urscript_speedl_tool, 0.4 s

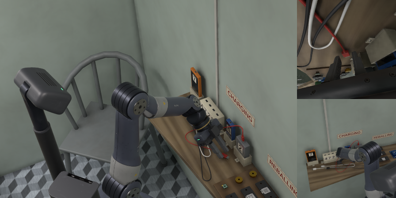R 125 1453 1239, 51 76 -40, 62 1 79, 28. Base. Camera 1475, -7 68 73, 99 11 0

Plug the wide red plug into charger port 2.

speedl(in_tool([0.016, 0.001, 0.017, 0.02, 0.01, 0.00]), a=5)
rq_move(191)
set_base([0.000, 0.000, 0.000])
